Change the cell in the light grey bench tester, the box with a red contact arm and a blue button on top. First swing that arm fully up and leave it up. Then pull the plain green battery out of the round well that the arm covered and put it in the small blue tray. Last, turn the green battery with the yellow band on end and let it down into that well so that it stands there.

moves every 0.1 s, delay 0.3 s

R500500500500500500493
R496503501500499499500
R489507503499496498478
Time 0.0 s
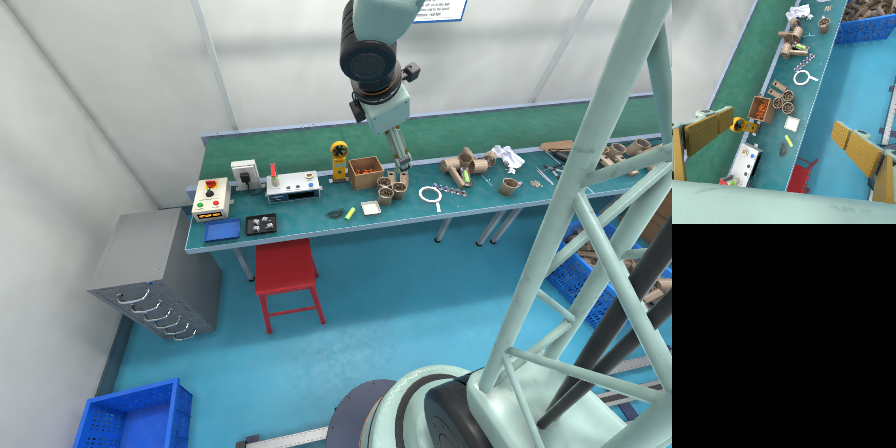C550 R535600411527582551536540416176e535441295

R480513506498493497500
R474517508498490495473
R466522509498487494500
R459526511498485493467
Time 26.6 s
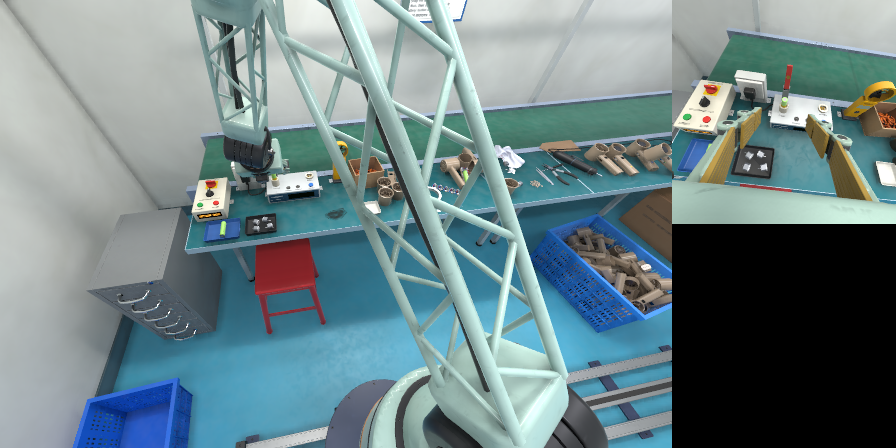C550 R441646435488574566598500517089e481477339

hold
hold
hold
hold
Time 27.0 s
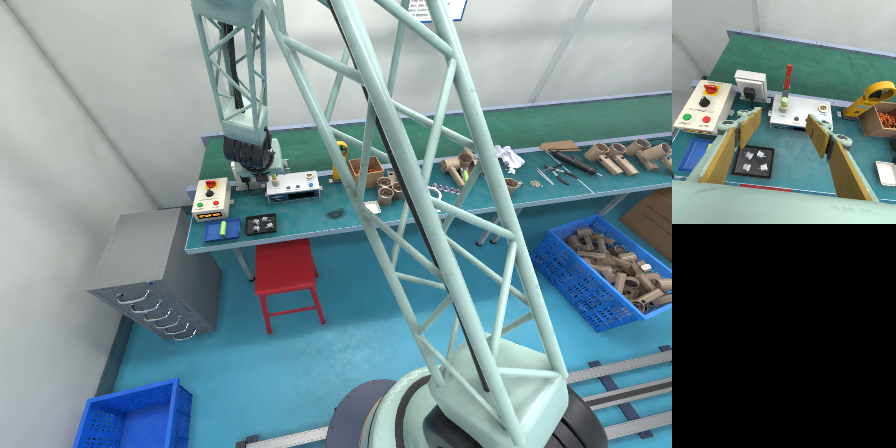C550 R441646435488574566598500517089e481477339

hold
hold
hold
hold
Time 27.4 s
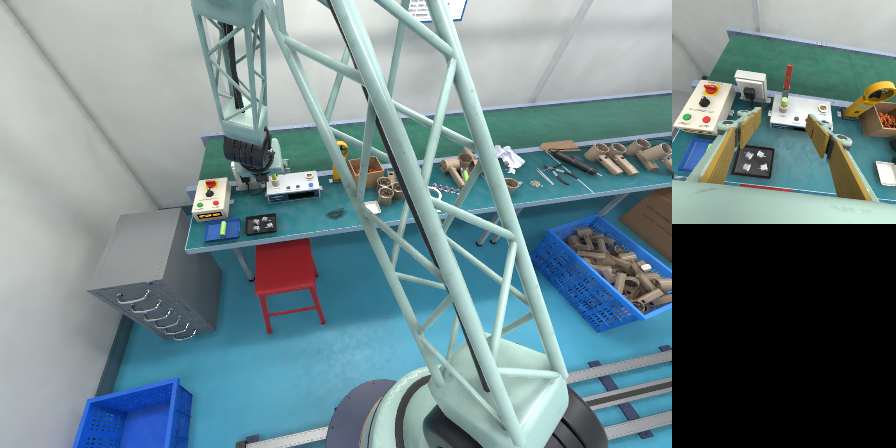C550 R441646435488574566598500517089e481477339

done
